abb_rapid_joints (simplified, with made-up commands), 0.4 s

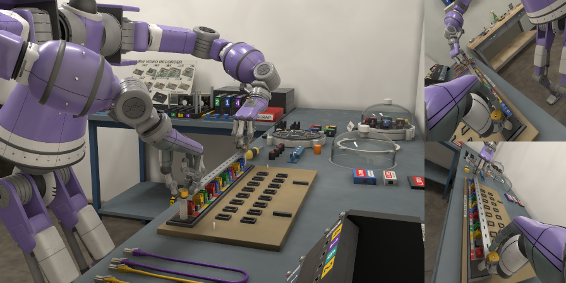R joints 115 73 -117 114 99 -30 -27, 433 -226 88, 3 4 -100, 55 83 5, 16, tips 15 31 124, 24 62 125, 6 63 125, -10 43 55. L joints 106 60 -106 90 131 -63 -90, 436 225 86, -1 -6 -100, 23 97 -6, 16, tips 15 -31 124, 24 -61 125, 5 -63 125, -10 -43 56. Torso joints 470. Base. Camera 797 -1075 384, -32 92 -21, 94 33 0
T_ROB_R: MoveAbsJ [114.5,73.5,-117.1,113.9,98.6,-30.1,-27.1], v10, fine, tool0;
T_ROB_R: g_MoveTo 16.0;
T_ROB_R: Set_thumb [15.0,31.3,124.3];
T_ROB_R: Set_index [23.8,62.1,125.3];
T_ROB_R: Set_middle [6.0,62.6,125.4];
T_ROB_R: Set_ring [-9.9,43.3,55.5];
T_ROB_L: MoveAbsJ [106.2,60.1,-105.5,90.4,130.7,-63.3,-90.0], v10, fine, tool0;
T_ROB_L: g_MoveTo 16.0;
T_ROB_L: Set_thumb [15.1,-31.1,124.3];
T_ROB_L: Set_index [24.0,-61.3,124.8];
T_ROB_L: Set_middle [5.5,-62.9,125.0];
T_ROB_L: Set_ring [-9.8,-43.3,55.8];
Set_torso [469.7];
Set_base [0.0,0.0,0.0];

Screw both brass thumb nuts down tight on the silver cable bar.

T_ROB_R: MoveAbsJ [110.7,75.8,-115.1,124.6,49.6,-33.8,37.9], v150, fine, tool0;
T_ROB_R: g_MoveTo 0.5;
T_ROB_R: Set_thumb [17.6,47.4,119.2];
T_ROB_R: Set_index [22.6,52.2,122.3];
T_ROB_R: Set_middle [5.6,54.7,122.3];
T_ROB_R: Set_ring [-9.9,43.6,55.4];
T_ROB_L: MoveAbsJ [105.9,50.0,-104.8,79.6,130.0,-81.7,-109.8], v150, fine, tool0;
T_ROB_L: g_MoveTo 0.8;
T_ROB_L: Set_thumb [14.3,-46.7,119.8];
T_ROB_L: Set_index [22.7,-54.0,122.4];
T_ROB_L: Set_middle [5.4,-53.8,121.3];
T_ROB_L: Set_ring [-9.8,-43.4,55.8];
Set_base [0.1,0.0,0.0];
